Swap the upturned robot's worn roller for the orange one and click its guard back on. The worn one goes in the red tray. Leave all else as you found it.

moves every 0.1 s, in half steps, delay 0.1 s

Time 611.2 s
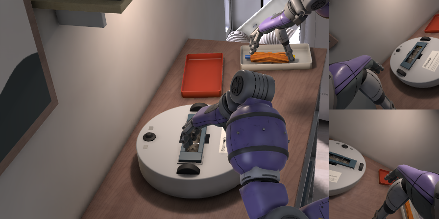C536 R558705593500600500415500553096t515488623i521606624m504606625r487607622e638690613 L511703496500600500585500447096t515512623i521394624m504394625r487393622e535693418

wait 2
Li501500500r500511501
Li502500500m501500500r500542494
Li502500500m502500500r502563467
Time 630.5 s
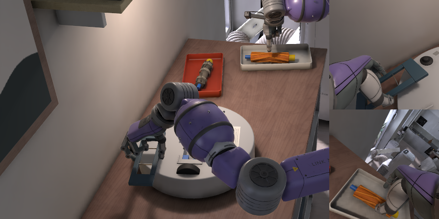C536 R570745675499600498522502598030t515515625i515577625m506544574r490540566e640705651 L468730523500600500599500484054t515488625i524419625m506419625r489457556e532700458

R500502500
R500514498
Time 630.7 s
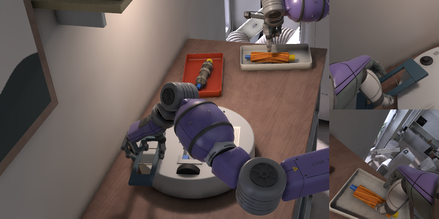C536 R570745675500600498522502598030t515515625i515577625m506544574r490540566e640705651 L468730523500600500599500484054t515488625i524419625m506419625r489457556e532700458

R500528498
R500544500
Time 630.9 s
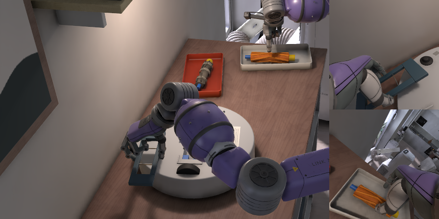C536 R570746675500600498522502598030t515515625i515577625m506544574r490540566e640705651 L468730523500600500599500484054t515488625i524419625m506419625r489457556e532700458

R500552500498498500500t500503500i500497500
R500546500t500505500i500495500
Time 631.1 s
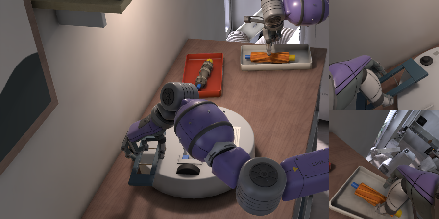C536 R570750675500600498522502598030t515515625i515577625m506544574r490540566e640706651 L468730523500600500599500484054t515488625i524419625m506419625r489457556e532700458

R500530500t500505500i500495500
R500514500t500505500i500495500
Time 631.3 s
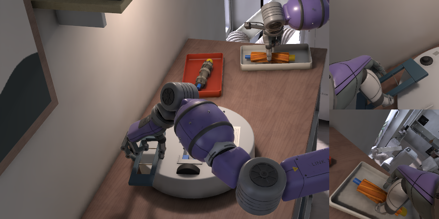C536 R570755675500600497521503598027t515518625i515575625m506544574r490540566e641707651 L468730523500600500599500484054t515488625i524419625m506419625r489457556e532700458

R500504500t500504500i500495500
Rt500504500i500495500
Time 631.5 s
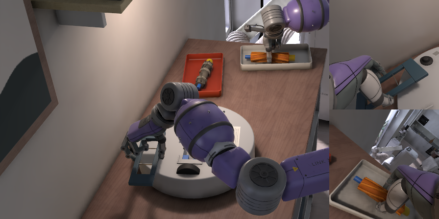C536 R570757675500600497521503598022t515520625i515572625m506544574r490540566e641708651 L468730523500600500599500484054t515488625i524419625m506419625r489457556e532700458

Rt500500499i500499500
Rt500506499i501495499m500500499r500500499
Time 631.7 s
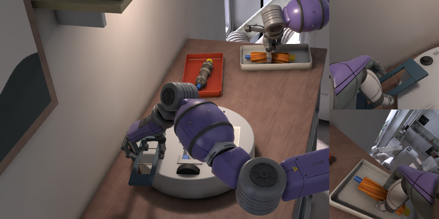C536 R570757675500600497521503598020t515522625i515571626m506544574r490540566e641708651 L468730523500600500599500484054t515488625i524419625m506419625r489457556e532700458

Rt500511498i501490498m500500497r500500497
Rt501515497i502486496
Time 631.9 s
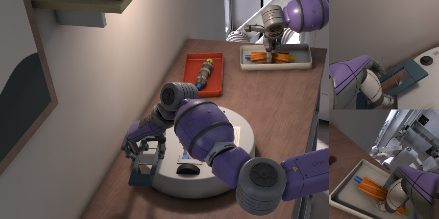C536 R570757675500600497521503598020t515522624i515570625m506544574r490540566e641708651 L468730523500600500599500484054t515488625i524419625m506419625r489457556e532700458

Rm500500497r500500497
Rt501515497i502485497m500500497r500500497
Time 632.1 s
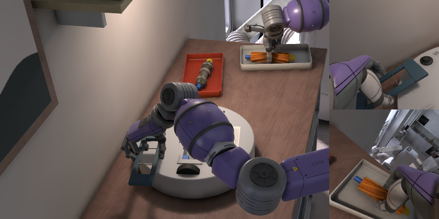C536 R570757675500600497521503598018t515523624i515570625m506544572r490540564e641708651 L468730523500600500599500484054t515488625i524419625m506419625r489457556e532700458

Rm500500497r500500497
R500496500i501486497m500500497r500500497
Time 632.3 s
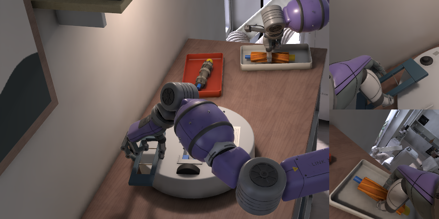C536 R570757675500600497521503598018t515523624i516569625m506544570r490540562e641708651 L468730523500600500599500484054t515488625i524419625m506419625r489457556e532700458

R500484500m500500497r500501497
R500470498
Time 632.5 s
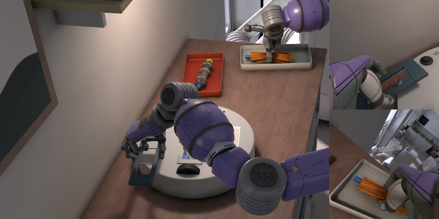C536 R570757675500600497521503598018t515524624i515569626m506544568r490540560e641707651 L468730523500600500599500484054t515488625i524419625m506419625r489457556e532700458

R500454498m500500497r500501498
R494444493500496500500
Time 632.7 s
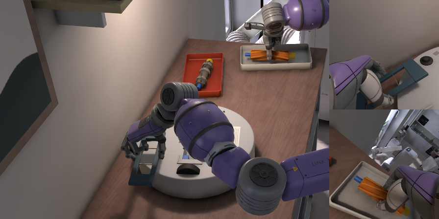C536 R570754675499600497521503598018t515524624i515569626m506544566r490541558e641707651 L468730523500600500599500484054t515488625i524419625m506419625r489457556e532700458

R479442470500482502500 Lt502460489
R460450443500466500500m500501498r500501499
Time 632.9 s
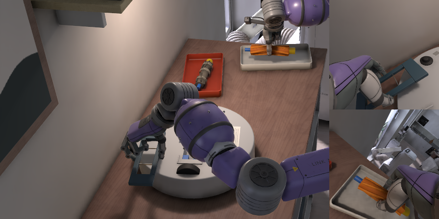C536 R569748674499600497520503598018t515524624i515569626m506544565r490541557e640706651 L468730523500600500599500484054t515488625i524419625m506419625r489457556e532700458

R445452422500456500500
R436458408500450498500e454486498
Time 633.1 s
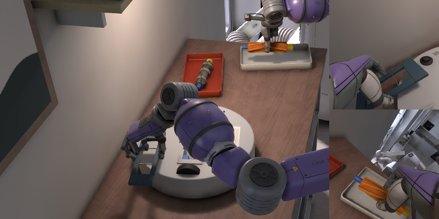C536 R566742669499600497509503600018t515524624i515569626m506544564r490541557e639705651 L468730523500600500599500484054t515488625i524419625m506419625r489457556e532700458

R432462401500448498500r500501499 Le500494500
R431466397500450498500
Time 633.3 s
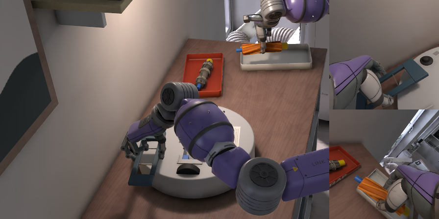C536 R559738660500600497491503600018t515524624i515569626m506545563r490542557e634704651 L468730523500600500599500484054t515488625i524419625m506419625r489457556e532701458

R431470397499452496500
R431474397501452496500
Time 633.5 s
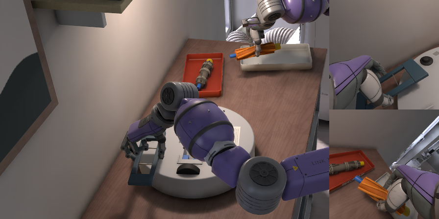C536 R552734649501600498473503596018t515524624i515569626m506545563r490543556e628702650 L468729523500600500599500484054t515488625i524419625m506419625r489457556e532700458

R431476397503454495500
R433478394503456495500
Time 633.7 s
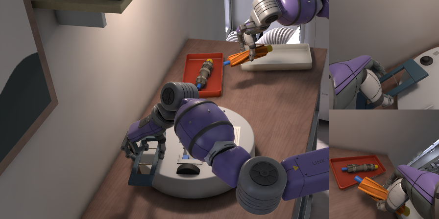C536 R544731638504600499456503590018t515524624i515569626m506545563r490543556e620701649 L468730523500600500599500484054t515488625i524419625m506419625r489457556e532700458

R433482396503458495500e425468468
R432484392503458497500e426464462
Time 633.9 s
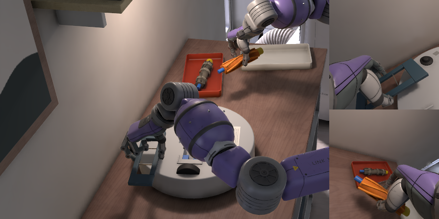C536 R537729627506600501442503582018t515524624i515569626m506545563r490543556e611700646 L468730523500600500599500484054t515488625i524419625m506419625r489457556e532700458

R432486392503460497500
R434490390503460497500
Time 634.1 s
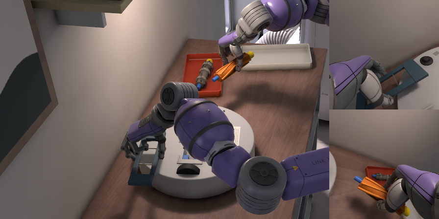C536 R530727616507600503431503572018t515524624i515569626m506545563r490543556e603696642 L468730523500600500599500484054t515488625i524419625m506419625r489457556e532700458

R434494392502462500500
R434496390502462502500
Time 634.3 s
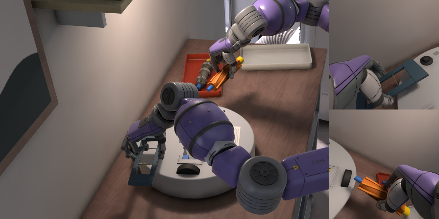C536 R523726605508599506421503561018t515524624i515569626m506545563r490543556e594694636 L468730523500600500599500484054t515488625i524419625m506419625r489457556e532699457

R434502390502464502500
R437506394500468502500
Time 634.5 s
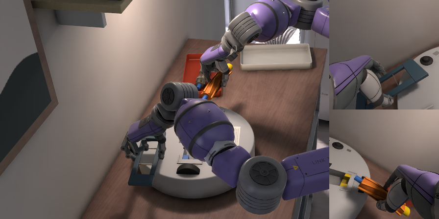C536 R516726593507599508413502550018t515524624i515569626m506545563r490543556e587693630 L468730523500600500599500484054t515488625i524419625m506419625r489457556e532699458

R439514395497468503500
R439522397495470505500
